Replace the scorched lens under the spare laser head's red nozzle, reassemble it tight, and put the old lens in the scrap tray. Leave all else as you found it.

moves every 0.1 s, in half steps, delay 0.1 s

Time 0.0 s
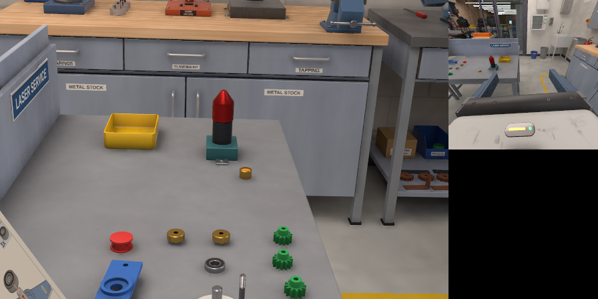C521 R619551599401512500498491600110e670465553

hold
R494502499498496498500
R485506497493490495496
R466512490484480489500
R446520484476468482497
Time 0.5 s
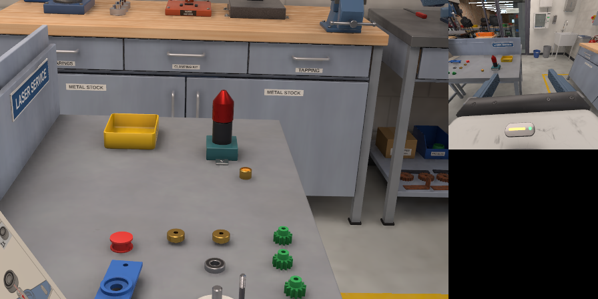C521 R618551598401514495494495600106e670465553

R427530477470458471500
R416538473466452460496
R407542469466450451500
R404544465471452444496
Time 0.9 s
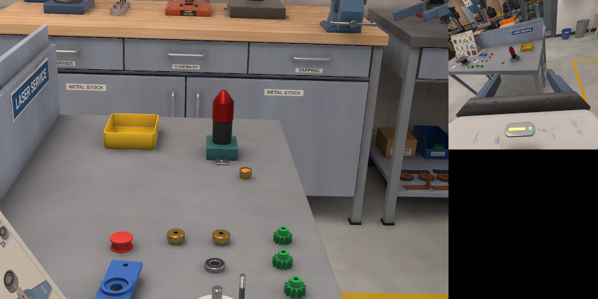C521 R603558594413530462467521592099e662467559

R402544465480456439500
R400542464490460435496
R397538462498466435500
R395534461507474438496
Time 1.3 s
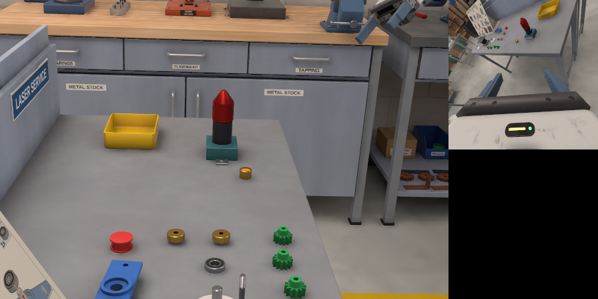C521 R583566587447554434456549575091e645472564

R395528461516480442500
R393524459521484447497
R392520455526488454500
R394516453530492462497
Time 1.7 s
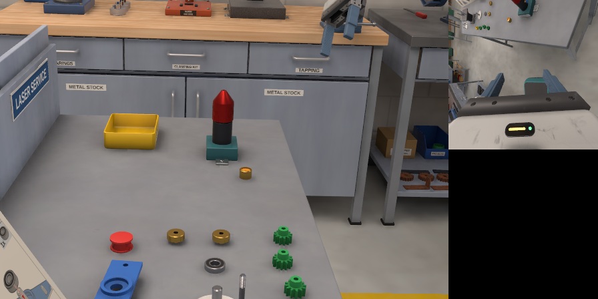C521 R561572579483575436467557575084e626477561

R397512448533494469500
R396508444534498475497
R397508440535500481500
R398506436536502485497
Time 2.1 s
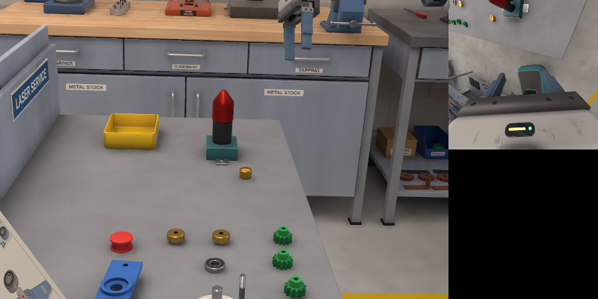C521 R540574569503589454475545586078e610482553

R402506431535502491500
R404506424534504496500
R408506420531504500500
R411506415529504505496
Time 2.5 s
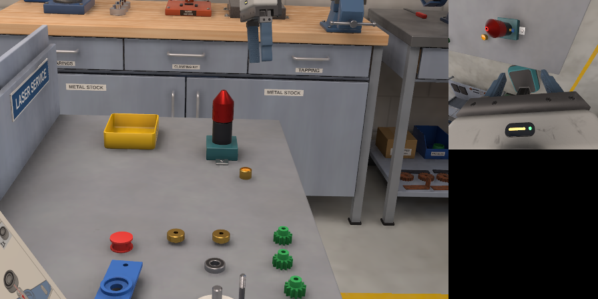C521 R520575555509597477479525595075e598487542

R419508417526506507500
R430506421524506510500
R445504435518504509500
R458502449512502508500
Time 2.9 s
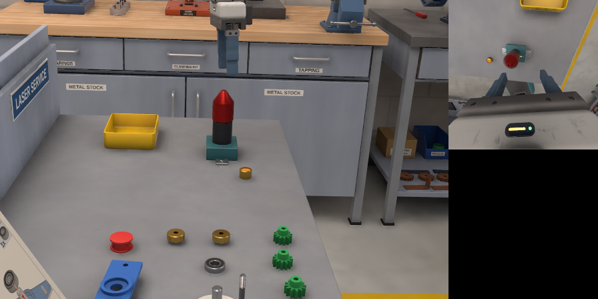C521 R504577539504600494482506598071e590492530

R473502464507502505500
R483500477505502503500
R491500485503502504500
hold
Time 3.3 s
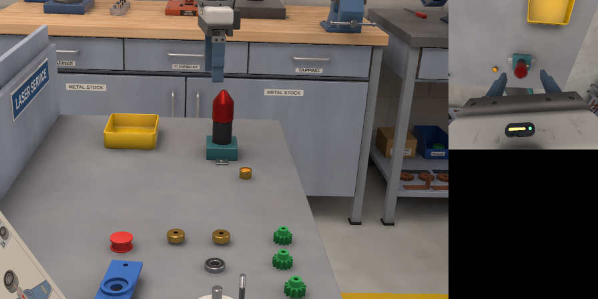C521 R499577532501600500483501599071e587495524

R500500498
hold
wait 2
R512508500502502500500
R524520498502504500494
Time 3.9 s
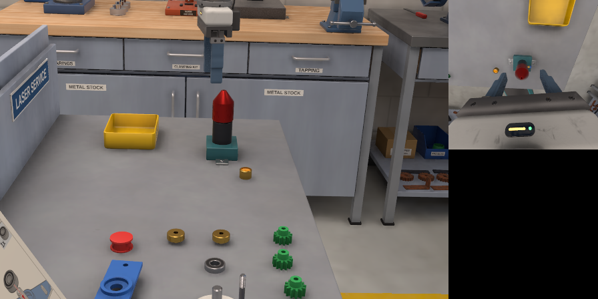C521 R499577531500600500484500599071e587495524

R529536494
R524548496500502500485
R514560499
R504564501500502500493
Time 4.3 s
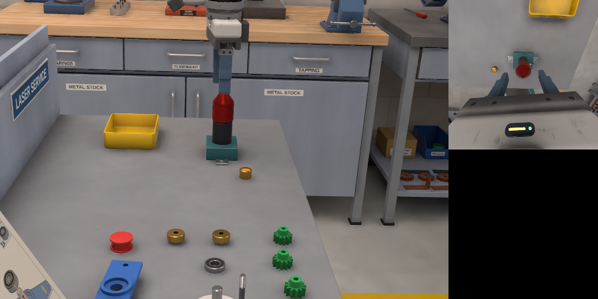C521 R503583531500600500486500599060e589493523

R502552500
R500534500
R502518500
R500510500
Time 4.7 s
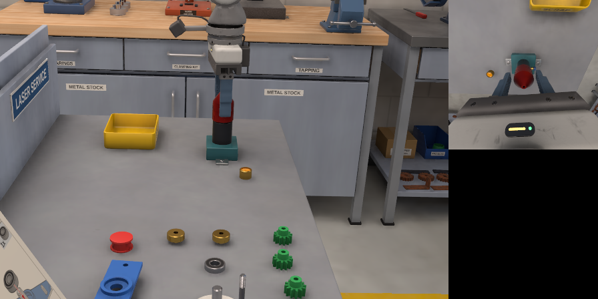C521 R504594531500600500487500599053e587496523

hold
R500500500
R502498500500500500477
hold
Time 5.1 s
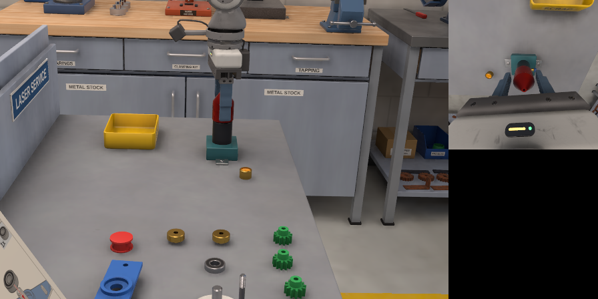C521 R504595531500600500487500599053e586496523

hold
R500500500
hold
hold
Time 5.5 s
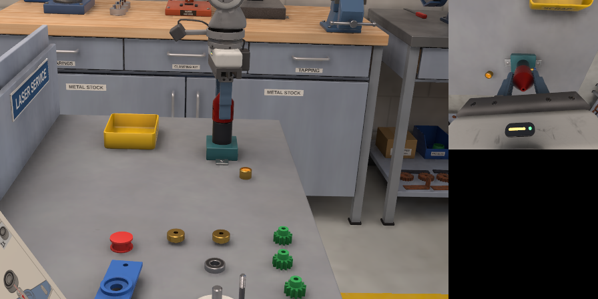C521 R504595531500600500487500599040e586496523

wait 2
R500500498500474500500
R500500498500446500500
R500500498500414500500
R500500500500392500500
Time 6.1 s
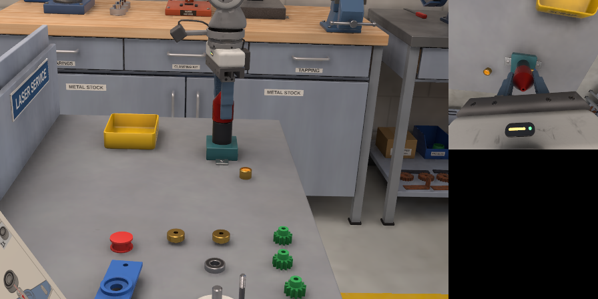C521 R504595531500600500471500596039e586496523

R500500500500380500500
R500500500500378500500
R500500500500380498500
R500500500500380498500
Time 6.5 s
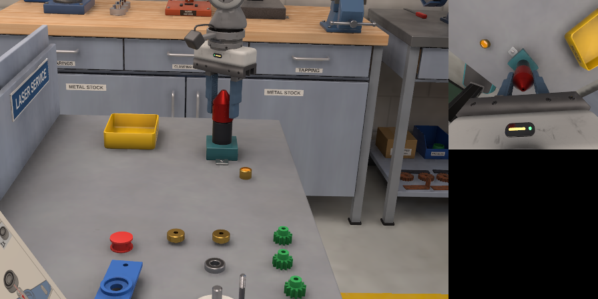C521 R504595531500600500412500548039e586496523

R500500500500380498500
R500500500500380498500
R500500500500380498500
R498500500500380498500
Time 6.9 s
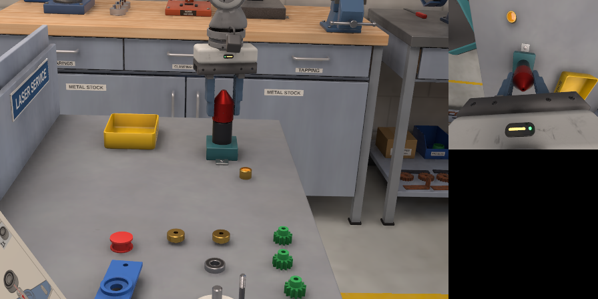C521 R504595531500600500405500468039e587496523

R498500500500380498500
R498500500500380498500
R498500498500380498500
R498500498500380498500
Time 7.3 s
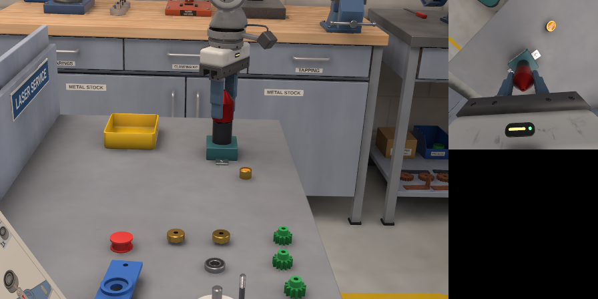C521 R504595531499600500460500408039e587496524

R498500498500380498500
R498500498500380500500
R498500498500380500500
R498500498500380500500
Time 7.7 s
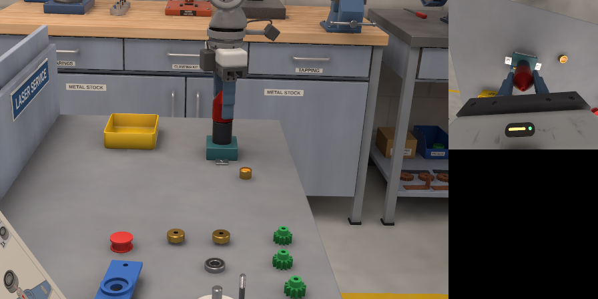C521 R504595531500600500540500409039e587496524

R498500498500380500500
R498500498500380498500
R498500498500380498500
R500498498500380498500
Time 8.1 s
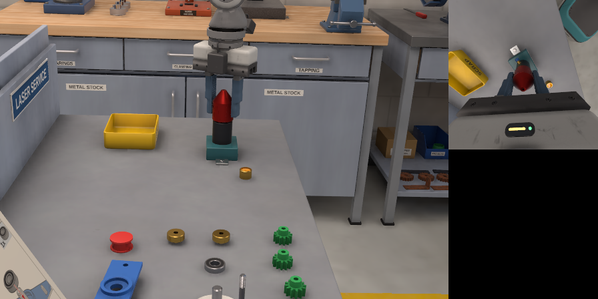C521 R504595531500600500595500468039e586496524

R500498498500380498500
R500498498500380498500
R500498498500380498500
R500498498500384498500
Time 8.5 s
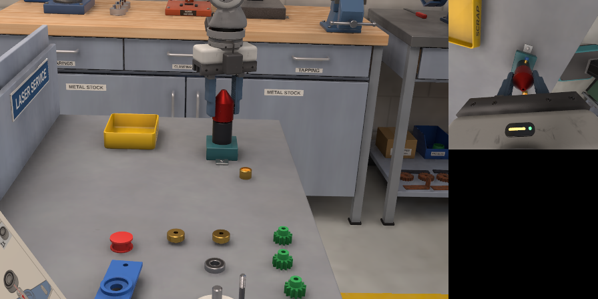C521 R504595531500600500588500548039e587496524

R500498498500400498500
R500498498500424498510
R500498498500458498508
R500500498500490500500
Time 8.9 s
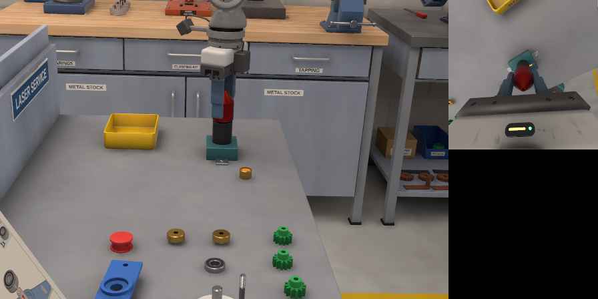C521 R504595531500600500537500593039e587496524

R502500500500532500500
R502500502500568500500
R502498502500596500500
R500500500502612500500
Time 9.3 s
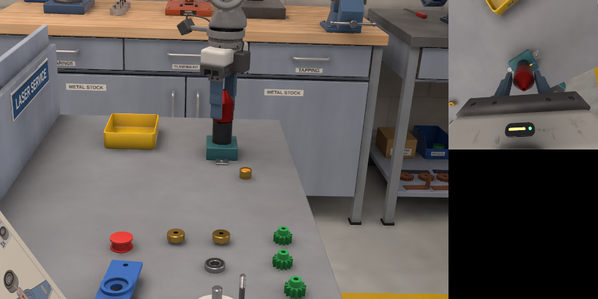C521 R504595531500600500550500586047e587496523

R500500500502618500500
R500500500500620500500
R500500502500620500500
R500500502500622500500
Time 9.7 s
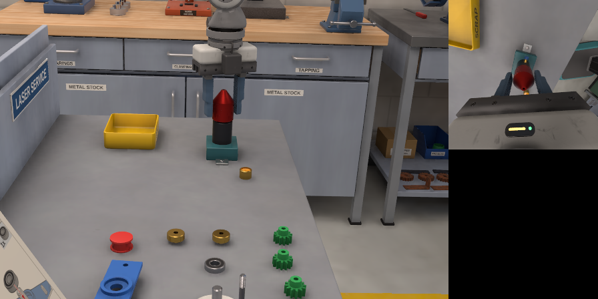C521 R504595531500600500597500525047e586496523

R500500500500622500500
R500498500500620500500
R502498500500620500500
R500500500502620500500
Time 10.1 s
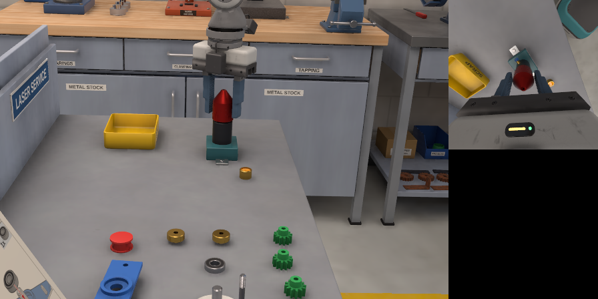C521 R504595531500600500583500445047e586496524

R500500500502622500500
R500500500500620502500
R500498500500620502500
R502498500500620500500
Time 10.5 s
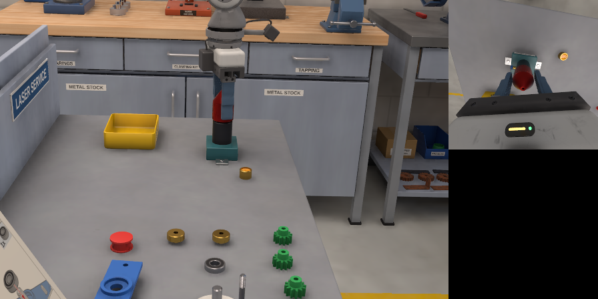C521 R504595531500600500515500401047e586496523

R500500500500620500500
R500502500500620500500
R500500500500622500500
R500498500500622500500
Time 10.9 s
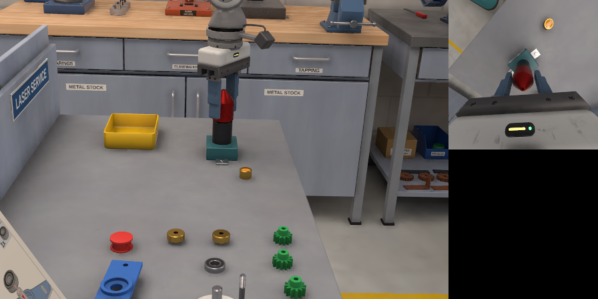C521 R504595531500600500437500422047e586496523

R500498500502620500500
R500500500502620502500
R500500500500620502500
R500500500500618502500
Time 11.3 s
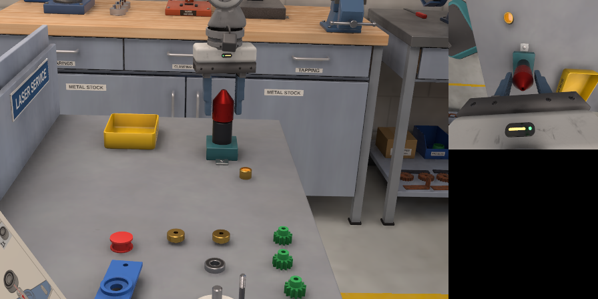C521 R504595531500600500400500495047e586496523

R502498502500608500500
R502500500500590500483
R500500500500556500500
hold
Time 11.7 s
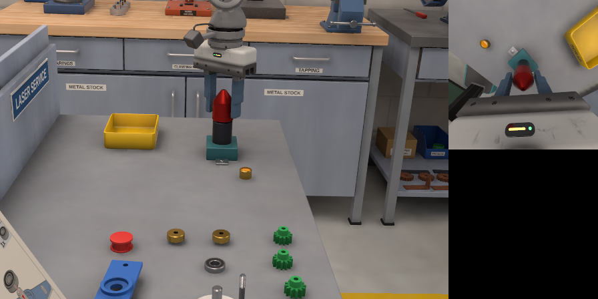C521 R504595531500600500423500563044e587496523

R500500500500504500500
hold
hold
R500500500500466500500
R500500500500430500500
